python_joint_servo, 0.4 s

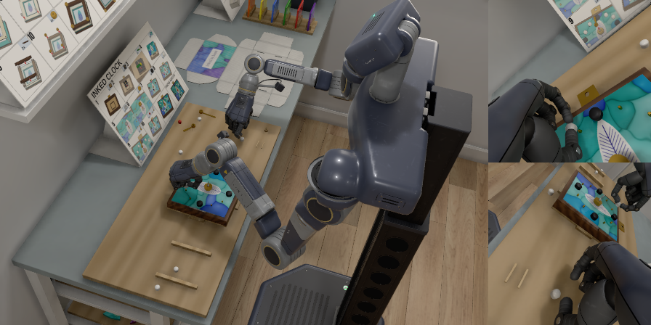R joints 72 49 -79 84 84 -87 -79, 423 -270 56, 0 0 -100, 9 100 0, 14, tips 17 26 107, 17 67 108, 7 44 74, -10 41 66, -21 39 60. L joints -20 21 -10 94 -14 -82 28, 507 30 75, 0 0 -100, -100 0 0, 2, tips 18 -34 107, 20 -57 108, 7 -45 63, -10 -43 56, -22 -42 51. Torso joints 608. Base. Camera 95 982 1330, 16 -65 -74, -95 -30 6
right.servo_j([1.256, 0.857, -1.376, 1.463, 1.468, -1.516, -1.371])
right.gripper.move(0.014)
right.move_thumb(0.017, 0.026, 0.107)
right.move_index(0.017, 0.067, 0.108)
right.move_middle(0.007, 0.044, 0.074)
right.move_ring(-0.010, 0.041, 0.066)
right.move_little(-0.021, 0.039, 0.060)
left.servo_j([-0.347, 0.365, -0.178, 1.638, -0.251, -1.430, 0.490])
left.gripper.move(0.002)
left.move_thumb(0.018, -0.034, 0.107)
left.move_index(0.020, -0.057, 0.108)
left.move_middle(0.007, -0.045, 0.063)
left.move_ring(-0.010, -0.043, 0.056)
left.move_little(-0.022, -0.042, 0.051)
torso.move(0.608)
base.move(0.000, 0.000, 0.000)

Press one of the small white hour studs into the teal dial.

right.servo_j([1.257, 0.814, -1.399, 1.412, 1.433, -1.480, -1.427])
right.move_index(0.018, 0.067, 0.108)
right.move_ring(-0.010, 0.041, 0.065)
right.move_little(-0.022, 0.039, 0.059)
left.servo_j([-0.344, 0.339, -0.179, 1.613, -0.256, -1.380, 0.501])
left.gripper.move(0.000)
left.move_thumb(0.020, -0.043, 0.102)
left.move_index(0.021, -0.047, 0.102)
left.move_ring(-0.011, -0.043, 0.056)
left.move_little(-0.021, -0.042, 0.051)
